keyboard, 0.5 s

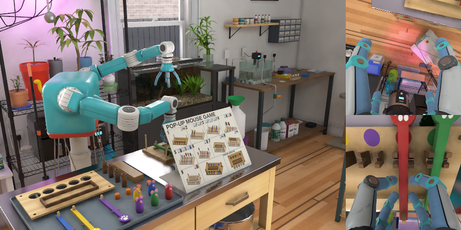R -24 648 1635, 1 100 0, -100 1 7, 31, tips 0 -22 123, 22 0 123, 0 22 122, -21 0 123. L -40 399 1958, 0 100 0, 11 0 -99, 126, tips 0 73 123, 73 0 123, 0 -73 123, -73 0 123. Base. Camera 1625, -1 29 96, 100 2 0

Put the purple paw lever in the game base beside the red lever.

R> a38 r68 s47 z29 thumb 0 -9 0 index 9 0 0 middle 0 10 1 ring -9 0 0
